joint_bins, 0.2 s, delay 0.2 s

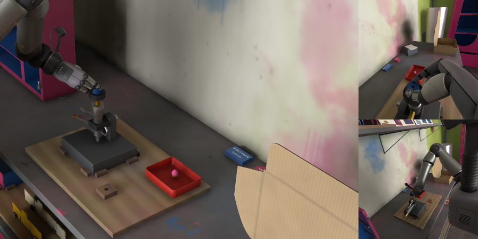R joints 139 12 34 127 73 81 31, 486 -137 240, 76 -4 -65, -5 -100 0, 12, tips 13 21 104, 13 53 105, 5 38 53, -8 36 47. Torso joints 825. Base. Camera -291 -1358 1003, 57 64 -51, 76 -64 4

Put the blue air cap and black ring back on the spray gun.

123 126 126 127 125 127 132 0 128 128 128 128 128 128 128 128 128 128 128 128 128 128 128 128
